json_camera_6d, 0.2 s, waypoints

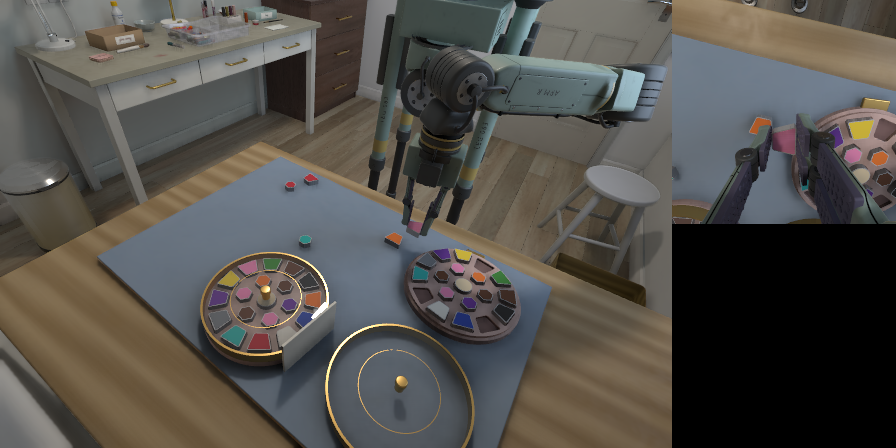R 147 -11 634, -7 75 66, 92 31 -25, 24. Base. Camera 1257, 7 -75 -66
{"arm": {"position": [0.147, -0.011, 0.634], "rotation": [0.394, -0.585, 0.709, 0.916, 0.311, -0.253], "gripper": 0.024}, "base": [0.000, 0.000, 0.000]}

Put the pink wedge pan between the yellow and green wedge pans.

{"arm": {"position": [0.187, 0.004, 0.621], "rotation": [-0.021, -0.661, 0.750, 0.998, 0.034, 0.058], "gripper": 0.019}, "base": [0.000, 0.000, 0.000]}
